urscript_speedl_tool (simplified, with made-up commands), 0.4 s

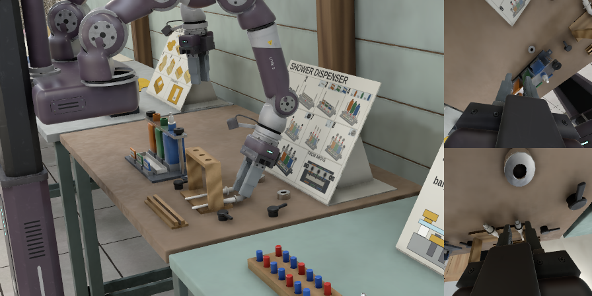R 6 579 1638, -47 86 -18, 35 0 -94, 30. L -88 376 1990, 1 100 0, -59 0 -80, 28. Base. Camera 615, -2 28 96, 100 7 0

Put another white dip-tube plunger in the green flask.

right: speedl(in_tool([0.012, -0.001, 0.020, 0.00, 0.00, 0.00]), a=5)
right: rq_move(173)
left: speedl(in_tool([0.000, 0.000, 0.000, 0.00, 0.00, 0.00]), a=5)
left: rq_move(180)
set_base([0.000, 0.000, 0.000])
